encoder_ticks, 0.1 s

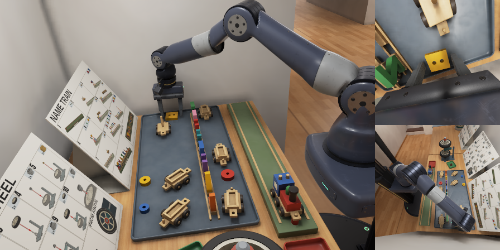R joints 37 68 41 0 71 58, 567 -385 25, 0 0 -100, 100 -9 0, 62. Torso joints 448. Base. Camera 518 661 601, -1 -85 -52, -99 7 -10
2472,2820,2516,2048,2850,2707,62,448,0,0,2048

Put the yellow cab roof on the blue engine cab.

2471,2825,2519,2048,2842,2707,62,448,0,0,2048
